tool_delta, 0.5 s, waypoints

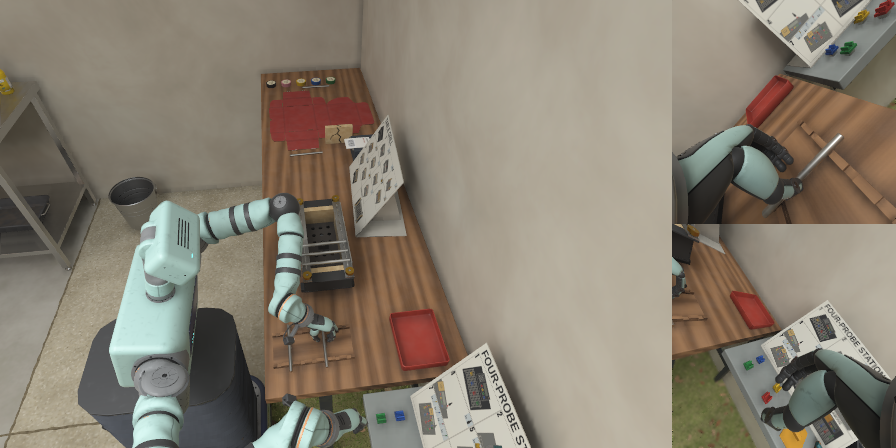R 18 976 317, 0 100 0, 91 0 41, 33, tips 13 17 105, 20 62 105, 5 62 106. L -38 1126 624, 0 100 0, -99 0 -13, 19, tips 12 -24 104, 18 -55 105, 3 -55 105. Base. Camera 2026, 0 72 70, 100 0 0

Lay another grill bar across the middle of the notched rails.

R500500500500500500499t500500500i500501500m500499499 L500501523500500501500t500500500m500500500 B500500500
